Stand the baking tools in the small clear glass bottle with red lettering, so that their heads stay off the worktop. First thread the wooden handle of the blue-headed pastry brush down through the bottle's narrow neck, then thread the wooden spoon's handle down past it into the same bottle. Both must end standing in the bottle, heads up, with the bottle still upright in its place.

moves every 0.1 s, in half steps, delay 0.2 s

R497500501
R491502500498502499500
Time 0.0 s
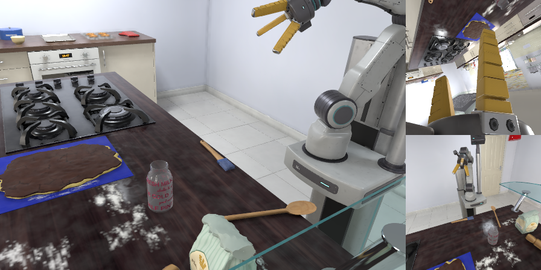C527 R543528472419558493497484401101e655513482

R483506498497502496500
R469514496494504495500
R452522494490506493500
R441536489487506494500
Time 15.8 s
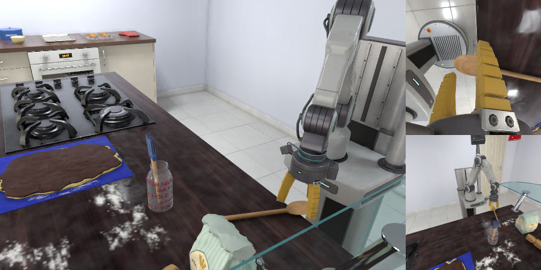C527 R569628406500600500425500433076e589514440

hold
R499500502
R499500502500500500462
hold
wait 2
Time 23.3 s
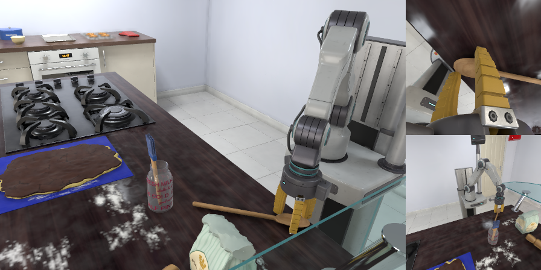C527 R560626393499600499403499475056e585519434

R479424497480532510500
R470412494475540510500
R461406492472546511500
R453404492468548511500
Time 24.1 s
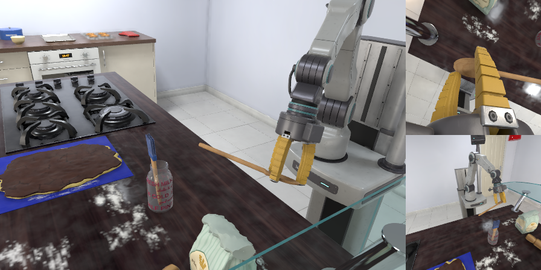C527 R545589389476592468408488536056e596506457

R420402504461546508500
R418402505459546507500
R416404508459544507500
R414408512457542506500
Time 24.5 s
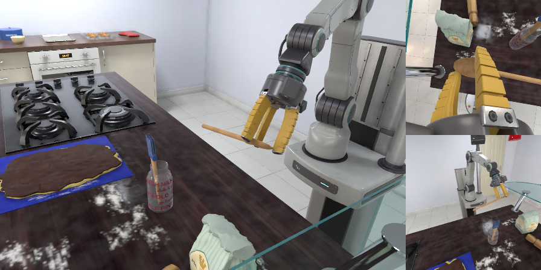C527 R528568389457578455427500568056e598504464

R414410516457542506500
R414414521455540505500
R415420523454538507500
R416428526454536509500
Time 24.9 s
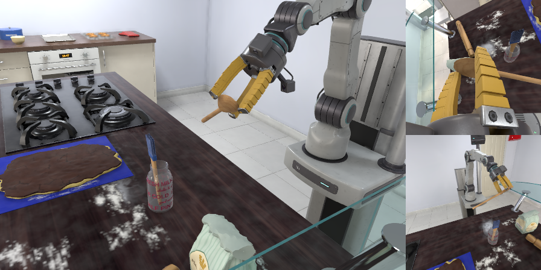C527 R511548391439561448451523584056e598504466

R418436527452532508500
R422446529452530508500
R427458531452528508500
R433466532452524508500
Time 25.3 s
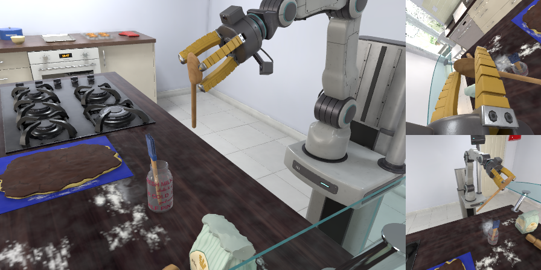C527 R493533396424538448471552580056e594504466

R441478529453520506500
R449488527455516505500
R460494523460512505500
R468498520467510504500
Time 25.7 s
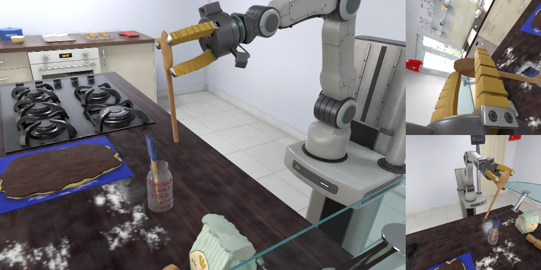C527 R481528402415516451479577561056e589506465

R477498515477506502500
R485500508487504500500
R493500505
hold
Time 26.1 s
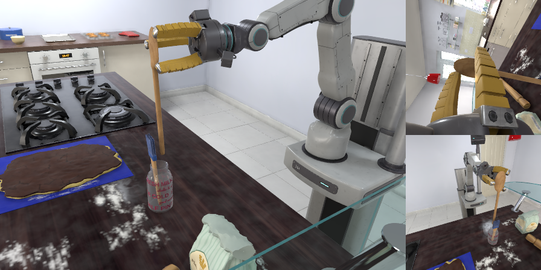C527 R476528405412506453481586546056e586507464

hold
hold
R500510500
R501522498502500501500
R499536497
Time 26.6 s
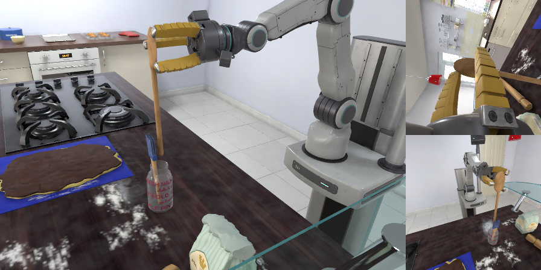C527 R475528405412505453481587546056e585507464

R498546499
R498556499501500498500
R499564502
R499570502501500498500
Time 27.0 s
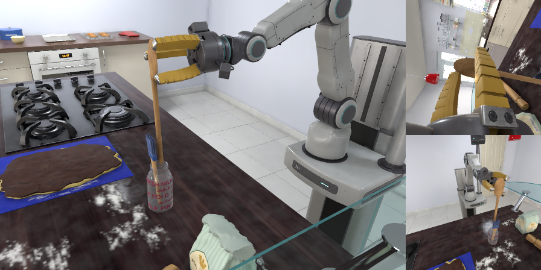C527 R475538405412506453480586547056e583508462

R499572502501500498500
R499570502
R501562503501500498500
R501552503
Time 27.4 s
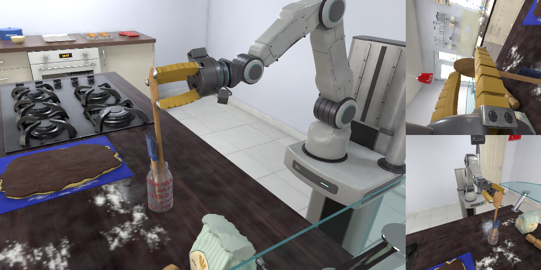C527 R475554405412507453481586548056e577511459

R499542502501500498500
R500530500
R500518500
R499510502
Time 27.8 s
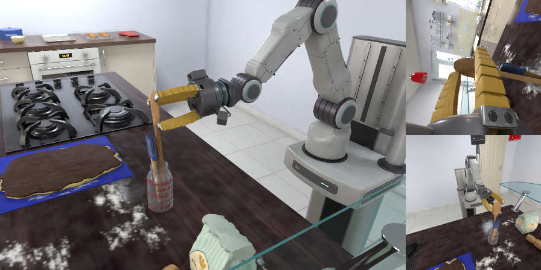C527 R476563405412508453482586548056e573514457

R499504502
hold
hold
hold
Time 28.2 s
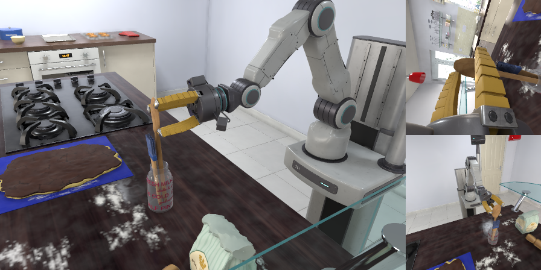C527 R476565405412508453482586548056e572515457

R499500502500500500516
hold
hold
hold
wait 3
